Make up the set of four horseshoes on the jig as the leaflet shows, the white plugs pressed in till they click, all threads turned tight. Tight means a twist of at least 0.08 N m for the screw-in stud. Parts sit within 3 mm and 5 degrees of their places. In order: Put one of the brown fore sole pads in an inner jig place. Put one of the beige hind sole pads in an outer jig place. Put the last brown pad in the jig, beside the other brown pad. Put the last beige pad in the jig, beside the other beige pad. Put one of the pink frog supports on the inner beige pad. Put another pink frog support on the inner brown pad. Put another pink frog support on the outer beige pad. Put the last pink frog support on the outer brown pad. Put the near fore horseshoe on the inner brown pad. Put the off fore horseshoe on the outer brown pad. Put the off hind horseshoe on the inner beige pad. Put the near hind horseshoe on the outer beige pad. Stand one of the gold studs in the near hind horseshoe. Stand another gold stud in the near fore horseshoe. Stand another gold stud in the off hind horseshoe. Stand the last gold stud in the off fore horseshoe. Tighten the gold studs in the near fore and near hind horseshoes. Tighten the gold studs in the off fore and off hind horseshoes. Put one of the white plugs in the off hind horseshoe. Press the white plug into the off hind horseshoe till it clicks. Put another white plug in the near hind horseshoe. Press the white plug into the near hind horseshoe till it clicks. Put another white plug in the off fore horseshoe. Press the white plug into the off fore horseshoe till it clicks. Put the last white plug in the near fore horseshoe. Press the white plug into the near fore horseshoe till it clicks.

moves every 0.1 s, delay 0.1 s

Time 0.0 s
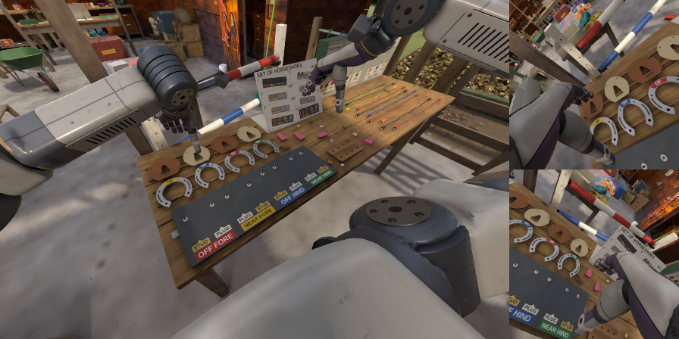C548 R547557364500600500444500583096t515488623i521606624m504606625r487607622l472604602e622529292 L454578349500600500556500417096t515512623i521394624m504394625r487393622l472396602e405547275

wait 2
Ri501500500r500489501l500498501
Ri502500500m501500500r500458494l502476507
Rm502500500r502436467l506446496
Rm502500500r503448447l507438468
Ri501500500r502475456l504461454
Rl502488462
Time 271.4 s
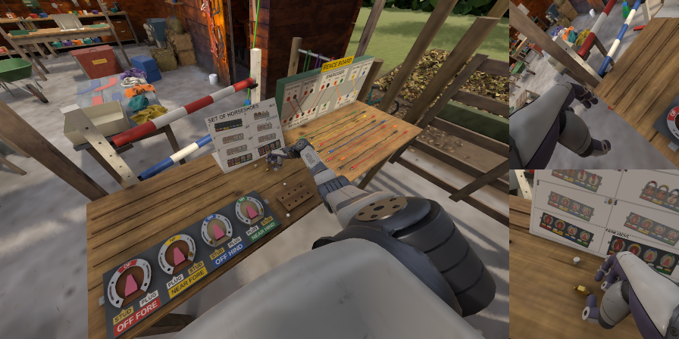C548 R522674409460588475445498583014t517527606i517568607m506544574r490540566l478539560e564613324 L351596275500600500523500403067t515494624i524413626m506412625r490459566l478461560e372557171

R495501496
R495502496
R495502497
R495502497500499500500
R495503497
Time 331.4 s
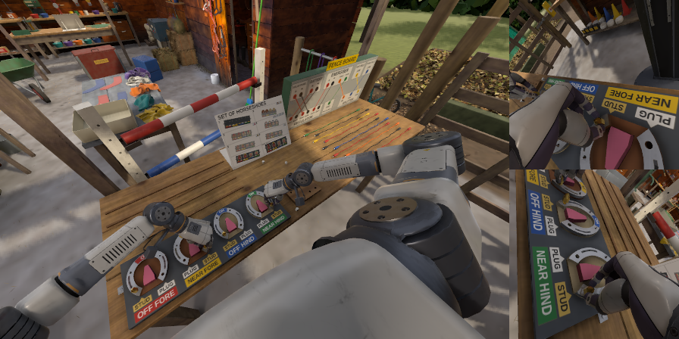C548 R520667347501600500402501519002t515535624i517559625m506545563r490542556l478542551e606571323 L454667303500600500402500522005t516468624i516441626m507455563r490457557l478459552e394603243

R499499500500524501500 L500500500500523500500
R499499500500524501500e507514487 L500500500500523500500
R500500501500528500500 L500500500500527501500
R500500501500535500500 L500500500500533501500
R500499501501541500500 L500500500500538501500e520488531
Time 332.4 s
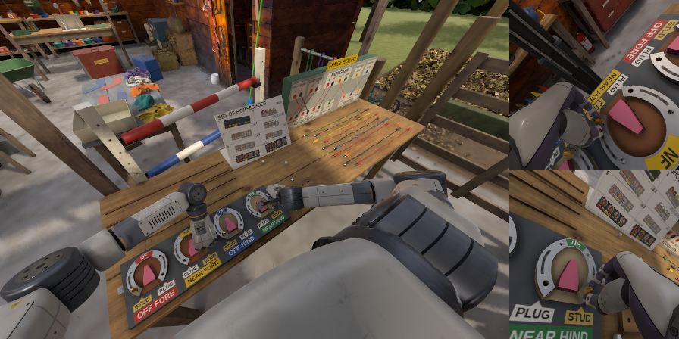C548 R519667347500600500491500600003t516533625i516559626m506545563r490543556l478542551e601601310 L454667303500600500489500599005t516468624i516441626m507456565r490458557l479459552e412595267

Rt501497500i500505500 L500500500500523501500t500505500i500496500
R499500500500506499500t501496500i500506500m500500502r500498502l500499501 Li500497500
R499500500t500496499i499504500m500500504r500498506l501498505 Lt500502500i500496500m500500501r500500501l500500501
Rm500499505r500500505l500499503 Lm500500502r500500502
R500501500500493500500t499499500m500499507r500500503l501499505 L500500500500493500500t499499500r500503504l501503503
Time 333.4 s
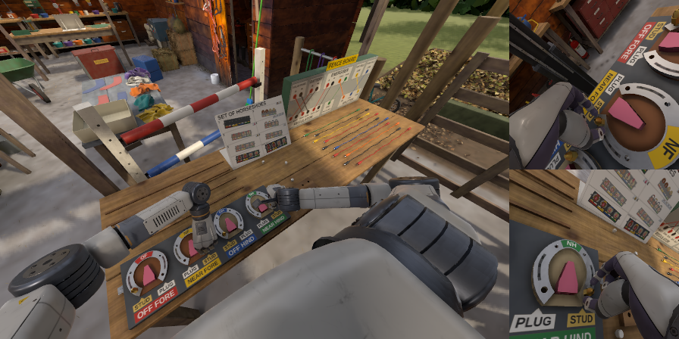C548 R519667347500600500471500596011t515528624i515565626m507544572r490541563l479539558e605592312 L454667303499600500469500595010t515472624i515434626m507458571r490459564l479462557e408597264

R500499499500451500500m500500502r500500502 L500500500500454499500
R500500500499458501500 L500500499500460499500r500500501l500499501e478508470
R500499501499466501500r500499501 L500500500500468500500m499499501
R500499501500473501500e495483513 L500500500500474500500m499499501
R500500500500476501500 L500500500500477500500
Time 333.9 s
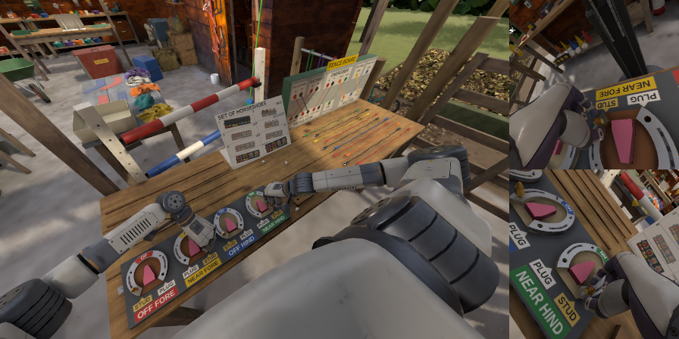C548 R519667347501600499413501548011t515528624i515565626m507544574r490541566l478539559e608575318 L454667303500600499413500549011t515472624i515434626m507457573r490459566l478461559e398601250

R501500501500477500500e492488513 L500500500501478500500
R500500501500476500500 L500500500501477500500m500500501
R500500501500475500500 L500500499500477500500
R500500499500474500500 L500500499500476500500
R499499499500474500500 L500500500500475500500
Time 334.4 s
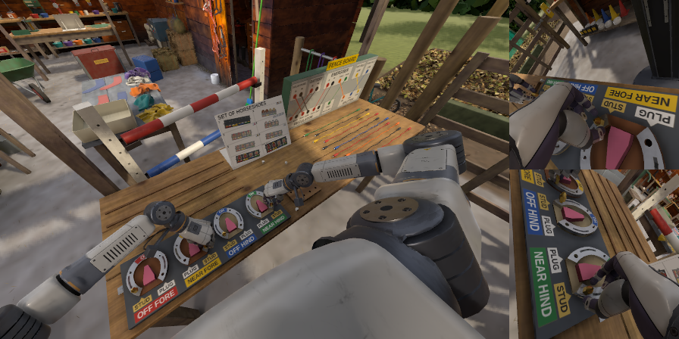C548 R520667348501600500400501506011t515528624i515565626m507544574r490540566l478539559e605571324 L454667303499600499400500508011t515472624i515434626m506457574r490459566l478461559e392604238

R499499499500474500500 L500500500500475499500
R499500499499468500500 L500500500500469500500
R500500500499457500500 L500501500500459500500
R499500500500449501500e473518517 L500500500501451500500e499514463
R499500500500445500500 L500500500501447500500
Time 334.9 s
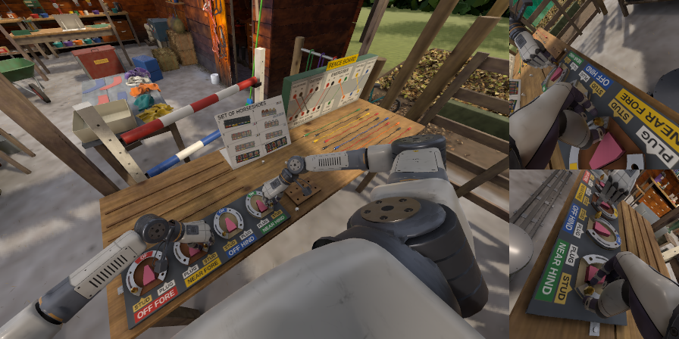C548 R519667347501600500408501460011t515528624i515565626m507544574r490540566l478539559e600576327 L454667303499600499407499463011t515472624i515434626m506457574r490459566l478461559e389606229

R500500500500443500500 L501500499500446500500
R500500500500442499500 L501500500500444500500
R501501500500440499500 L500500501500442500500
R500501500500439499500e459508518 L500500501501440500500
R501501501501439499500 L500500500500440501500
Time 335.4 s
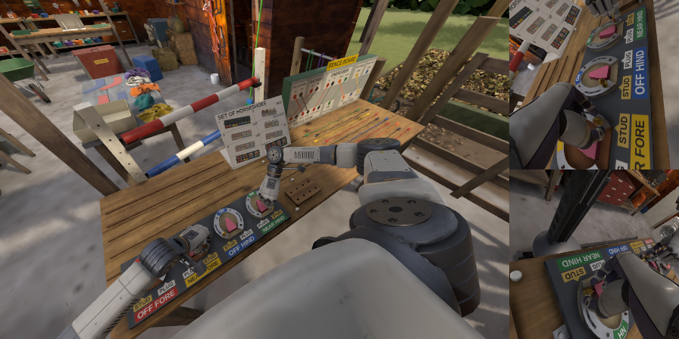C548 R519667347499600500489500401011t515528624i515565626m507544574r490540566l478539559e579585337 L454667303501600499481500402011t515471624i515434626m506457574r490459566l478461559e404624210

R500500501501438499500 L500500500500439501500
R501501500501439499500t500505500i500495500 L500500500499440501500t500496500i501507500
R500501500501439499500e476498509 L500501499499440501500
R500501501501443499500t500505500i500494500 L501501499499444501500t500496500i501507499
R499500501501463499500t500505500i501494500 L502501499499463501500t500501500i500505500
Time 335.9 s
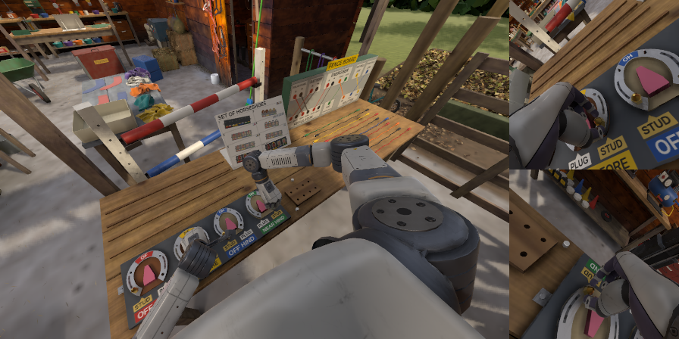C548 R520667347499600500572500431006t515531624i515562626m507544574r490540566l478539559e568586341 L454667303501600501565500424006t515469624i516439626m506457574r490459566l478461559e431636212

R500500500500484499500t500504500i500499500 Lt501495499i501507498m500500499
R500500500500497500500t500503499i501495498 Lt501490497i502512496m500500497r500500497l501499498
Rt500508497i501490496m500500498r500501498l501500498 Lt502486496i503516494
Rt501512495i503484494m500500497r500500497 Lt501487496i502514494m500500497r500500497l501499497
R500500500500515500500t501513496l501500497 L501500500500514500500t501487496i502515494m500500497r500500497e482499495
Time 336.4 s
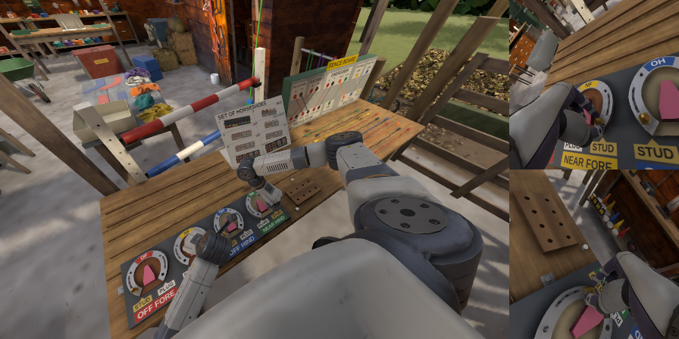C548 R520667347500600500591500458002t516535624i515560626m507544574r490540566l479539559e566585342 L454667303500600501586500449003t515467624i516442626m506457572r490459564l479460558e442638215

R500500500500537500500m500500497r500500497 L501500500500535500500m500500497l500500498
R500500500500554500500t501512496i502485495m500500497r500500497l501500497 L500500500500552500500i503515495m500500497r500500497l500500498e438488482
R500500500500560500500t502513496m500500497r500500497 L500500499500559500500i503515495m500500497r500500497l500500498
R500500500500561500500m500500497r500500497l500500498e527498491 L501500499500560500500
R500500500500561501500m500500497r500501497l500500498 L501500499500560500500m500500497r500499497l500499498
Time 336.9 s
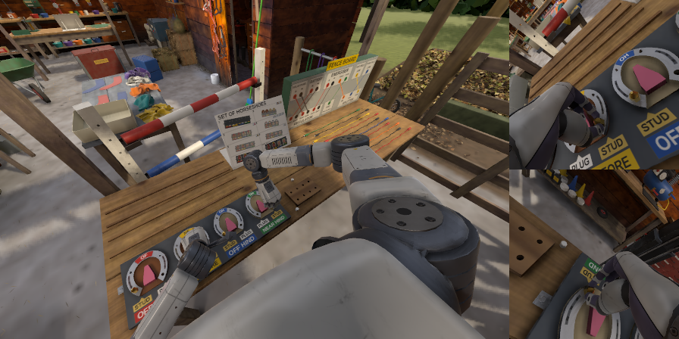C548 R520667347500600500551500414001t514535624i516559625m507544569r490540561l479539555e571586340 L454667303500600500544500410002t514466624i517442626m506456568r490460560l479460554e423634210

R500500501500561501500 L501500499500560499500
R501500501500561501500m500500497r500501498l500501498 L501500499499560499500t504488496m500500497l500499498
R501500501500560500500e540486482 L500500499499558499500
R501500501500558501500 L500500499499556499500m500499498r500499499l500499499
R500500501501556501500t503513496m500501498r499501499l500501499 L500500500500554499500
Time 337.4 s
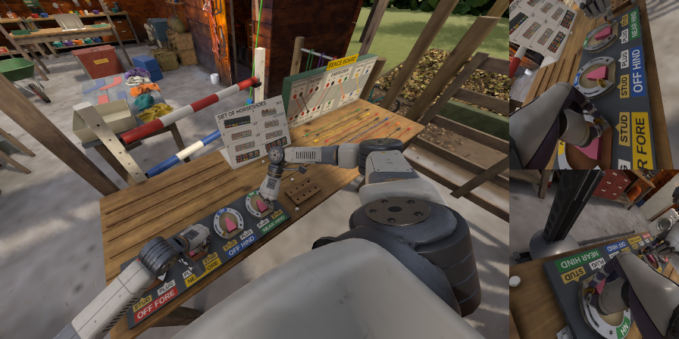C548 R520667347501600500454500411001t515535624i516559625m507545565r490541558l479540552e588583333 L455667303499600499449499414002t513466623i517441626m506456564r490459557l478459552e394616216

R500500500501555501500 L500500500500554499500
R500500500501552501500 L500500500500551499500
R500500500500542501500r500501499l500501499 L500500500499541499500
R500500500500532501500 L500500500499532499500t505489497i501514495r499499499
R500500500500527500500 L500500500500526499500t504493498i500509497
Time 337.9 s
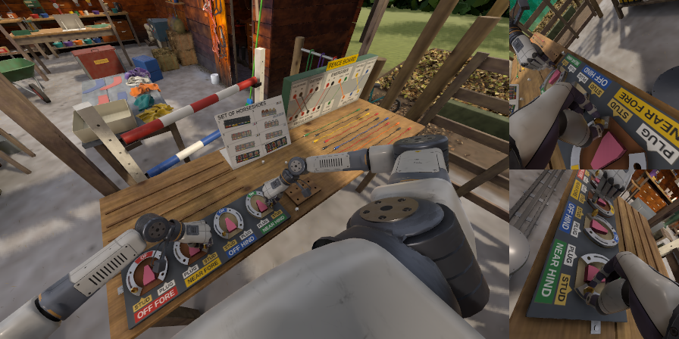C548 R519667347501600500402501478002t516535624i516559625m507546563r490542556l478541551e603574325 L454667303499600500402499480003t514466624i517442626m506455563r490458556l478458551e389604233

R500500500500526500500 L500500500500525500500t504495499i500506498r500499500
R500500500500525500500 L500500500500524500500m500500501r500500501l501501501
R500500499500524500500 L500500500500524500500t501494499
R500500499500524500500 L500500500500523500500m500500502r500501501
R500500499500524500500e506509490 L500500500500522500500
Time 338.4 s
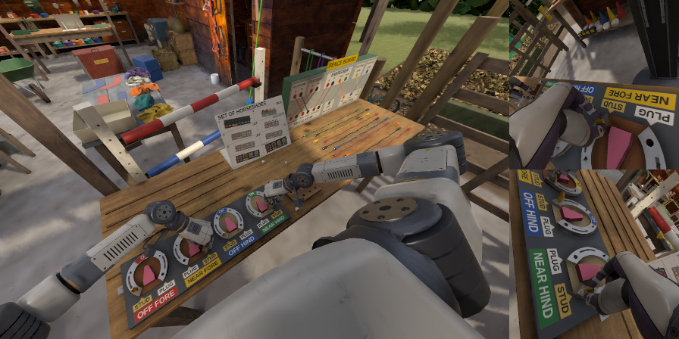C548 R520667347501600500403501524002t515535624i516559625m507546563r490542556l478542551e606571322 L454667303500600500403500526004t517467624i516441626m506455564r490457557l479459552e394602244

R500500500500524501500 L500500500500522500500
R500500500500526500500e506516487 L500500500500525500500
R500500501500532500500 L500501500500532501500
R500500501501540500500 L500501500500538501500
R500500501501547500500 L500500500500544501500t499494498i501508497
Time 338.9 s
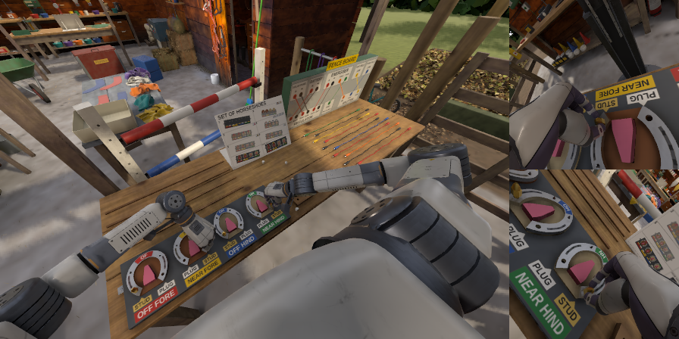C548 R520667347501600499420501560002t515535624i516559625m507546563r490542556l478542551e609576318 L454667303500600500420500560004t517467624i516441626m506455565r490458557l479459552e399600252

R500500502501553500500 L500500500499550500500t499493498i501510497e527486533
R500500502501558500500t503508498i501493498 L501501501499556500500t500496499i501505499
R501500501501562500500t502501500i500500499e468562486 L501500501500559500500t501500500i500501500
R501501500500552500500t503499500i499504500 L501500501500549500500t500502500i500498500
R500502499500531500500t503496500i499506501 L500501501500529500500t498504500i500497499
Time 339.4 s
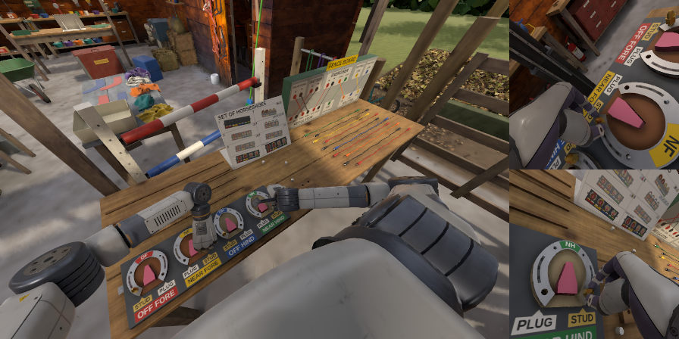C548 R520667348499600500495500600002t511534624i516556625m507545563r490542556l478542551e602598311 L454667303500600500492500600005t519467624i515440626m506455565r490458557l479459552e411595267

Rt503494500i499508501m500500502r500499502l500499501 Lt499505500i500496499
Rt503495500m500498504r500499504l500498504 Lt500502500
Ri500503500m500498508l501498506 Lt499501500i499496500m500500501r500500501l500500501
R500500499499499499500t501500500m499499504r500499506l500500504 Lt499499500i500499500m500502504r500501504l500501504
R500500499499493500500i500499500r500499505l501500502 L501499499500493500500t498499500m500501503
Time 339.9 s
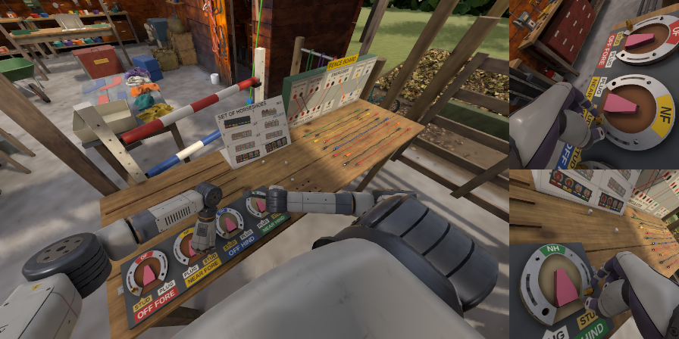C548 R520667347500600500522500598011t515528624i515566626m507543569r490541560l478540555e596606309 L454667303500600500518500598012t517472624i515435625m506455566r490458558l478459553e414593269

R500500500500486500500m500500502r500499505l500500502 L500500500500485500500i500501500m500500502l500501502
R500501500500474500500m500500502r500500502 L499500500500472500500t499500500m500500502r500500502l500500502
R500501499500464499500m500500502r500500502l500500502 L498500500500462500500r500500502e484507486
R500501499500456499500m500500502 L498500500500451500500m500500502
R500501499500452500500m500500502l501500501 L499501500500445500500m500500502r500500502l500500502
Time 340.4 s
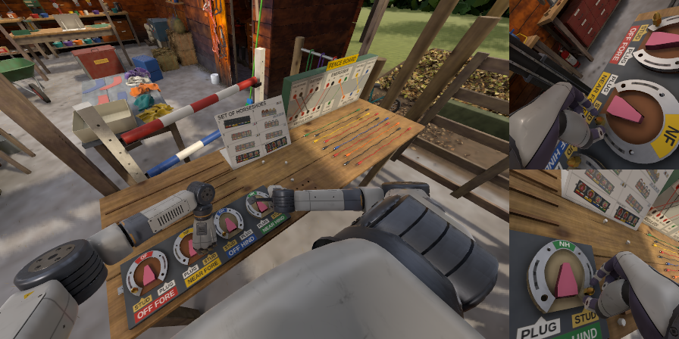C548 R520667347500600500492500600010t515529624i515565626m506544571r490540565l478540558e602598311 L454667303500600500485500599010t515471624i515435625m506457569r490459562l478460557e410595266

R500501500500455500500m500500502 L500501500500442500500m500500502r500500502e470513464
R500501500500462500500m500500502 L500502499500441500500m500500502r500500502
R500501500500473500500l500499501 L499501500500442499500m500500502
R500500500499483501500 L499501500500445499500m500500502r500501501l501501501
R500500500500491501500 L500501500501452499500m500500502r500501501e477508459
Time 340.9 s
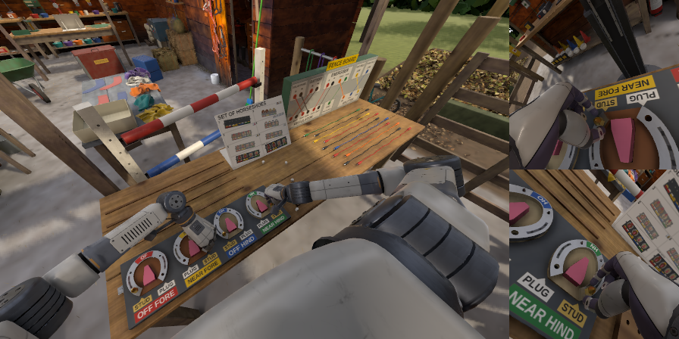C548 R520668347501600501432501573010t515529624i515565626m506543574r490540566l479540559e608581315 L454668303499600499411500546010t515471624i515435625m507457572r490459565l478460559e397602249

L501501499501460500500
L501500500500472500500
Rt499504500i500495500 L500500500500481500500t499496500i500505500
R500500501t500505500 L500500500500490500500
Ri501494500 Lt500495500i501505500
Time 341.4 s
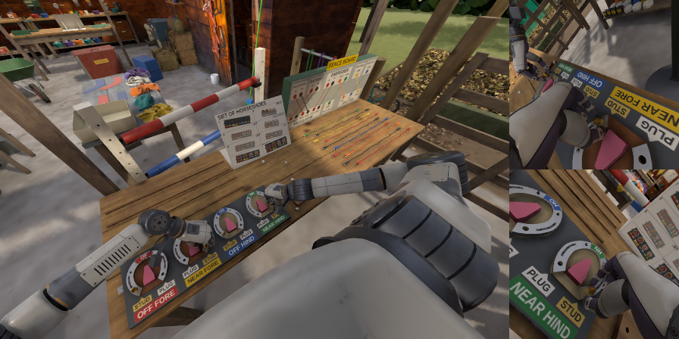C548 R520668347501600501426500567009t515529624i515564626m507543574r490540566l478539559e609579316 L454668303500600499401500487009t515470624i515436625m507457574r490460566l479461559e390604235

Rt500504500i501494500 Lt500496500i500505500
Rt500501500i500498500 Lt500498500
Rt501511496i502488495m500500499r500500499l501500499 Lt501490497i502511496m500500499r500500499l500500499
Rt502524491i504476489m500500497r500500497l501500497 L500501500t503477491i504523490m500500497r500500497l500500497
Rt504532485i507468483 Lt504467484i506531483l501500497
